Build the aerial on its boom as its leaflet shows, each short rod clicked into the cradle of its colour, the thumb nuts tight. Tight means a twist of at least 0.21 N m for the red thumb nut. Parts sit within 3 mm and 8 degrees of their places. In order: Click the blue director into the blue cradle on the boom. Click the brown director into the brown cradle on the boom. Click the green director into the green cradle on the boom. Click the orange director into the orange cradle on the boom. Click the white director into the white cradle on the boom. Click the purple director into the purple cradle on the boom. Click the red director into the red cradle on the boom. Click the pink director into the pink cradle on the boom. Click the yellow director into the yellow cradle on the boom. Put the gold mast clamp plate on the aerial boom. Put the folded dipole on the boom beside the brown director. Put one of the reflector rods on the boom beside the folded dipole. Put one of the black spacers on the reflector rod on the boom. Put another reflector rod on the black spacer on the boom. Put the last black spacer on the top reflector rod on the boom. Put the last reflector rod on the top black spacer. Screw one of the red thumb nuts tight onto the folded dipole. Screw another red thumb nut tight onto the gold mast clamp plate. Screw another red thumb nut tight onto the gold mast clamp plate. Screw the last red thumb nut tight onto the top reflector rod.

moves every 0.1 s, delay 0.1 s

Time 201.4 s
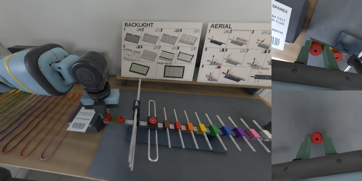C542 R649600293500600500600500491027e647543215 L473586300499600499600501507029e398535290

L499500476
L503500479
L507499491
L506499510
L502500525
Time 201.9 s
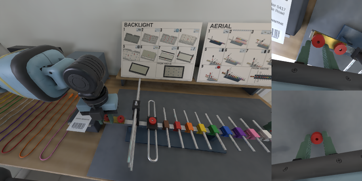C542 R649600293500600500600500491027e647543215 L474586294500600500600500507029e398535290

L498500523
L494500509
L495500491e492496494
L498500476
L503500478
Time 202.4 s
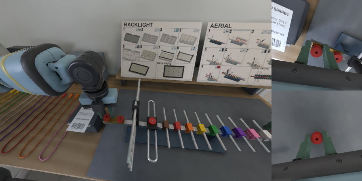C542 R649600293500600500600500491027e646543215 L472586299500600500600500507030e396535289

L507500491
L506500510
L501500524
L498500523
L495500510
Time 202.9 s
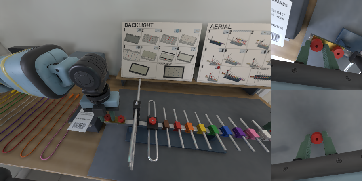C542 R649600293500600500600500491027e647543215 L474586298499600499600501507030e398535291

L495500490
L498500476
L503500478
L507500491
L506500510e505497502
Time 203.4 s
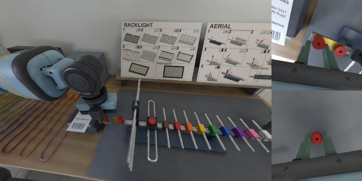C542 R649600293500600500600500491027e647543215 L474586294500600500600500507029e398535290

L502500525
L498500523
L494500509
L495500491
L498500476
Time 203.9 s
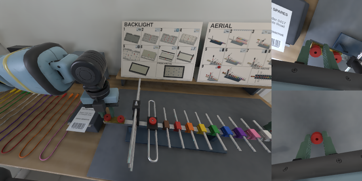C542 R649600293500600500600500491027e647543215 L472586300500600500600500507029e396535289

L503500478
L507499491
L506499510
L501500524e501500501
L498500523e496498498
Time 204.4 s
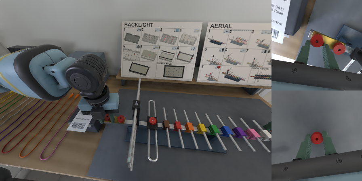C542 R649599293500600500600500491027e647543215 L474586295499600499600501507031e398535291

L495500510e492499496
L495500491
L498500476
L499500478
L498500489
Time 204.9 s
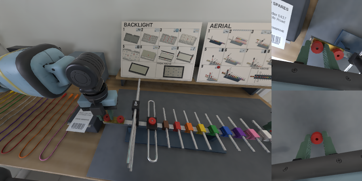C542 R649600293500600500600500491027e646543215 L473586295500600500600500507029e396535289

hold
hold
L504500501
L508500503
L506501514
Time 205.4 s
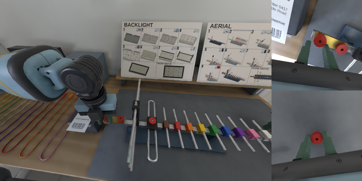C542 R649600293500600500600500491027e647543215 L473586293500600500600500507029e396535289

L501501525
L497500520
L494500504
L496500488
L499500479e495496496
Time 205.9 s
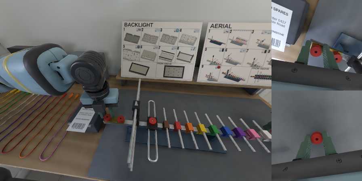C542 R649600293500600500600500491027e647543215 L472586300500600500600500507029e396536289

L503500484
L507500495
L506499511
L502500521
L498500517
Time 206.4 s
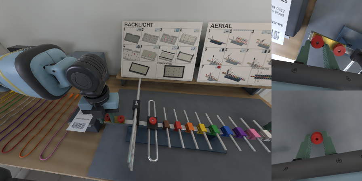C542 R649599293500600500600500491027e647543215 L474586296499600500600501507030e398534290

L495499505
L495500489
L498500480
L503500484
L507500495
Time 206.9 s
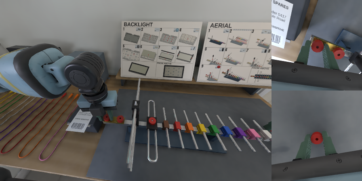C542 R649600293500600500600500491027e647543215 L473585295500600500600500507029e396535289

L505500510
L501500521e502500501
L497500517e496499498
L495500505e491498495
L495500489
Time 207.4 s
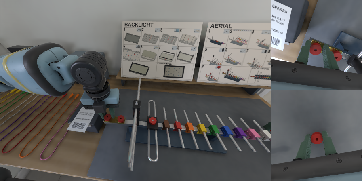C542 R649600293500600500600500491027e647543215 L473586300500600500600500507029e397535290

L499500480
L503500484
L507500495
L506500510
L502500521
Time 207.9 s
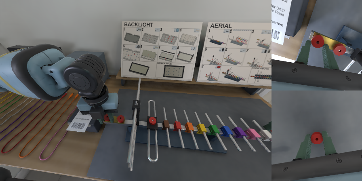C542 R649599293500600500600500491027e647543215 L474586294499600499600501507030e398534290

L497500520
L494500512501500499503
L495500503501498499500
L498500498501496499500
L500500495500495500500
